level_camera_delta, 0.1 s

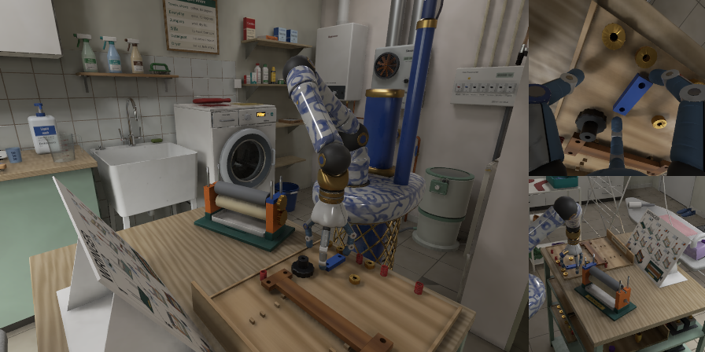R 164 413 639, 0 100 0, 64 1 -77, 94, tips 0 -55 146, 47 28 147, -48 27 146. Base. Camera 444, 0 30 95, 100 -1 0

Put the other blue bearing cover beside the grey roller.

R500507500500500500501t500500500i500500500m500501500 B500500500
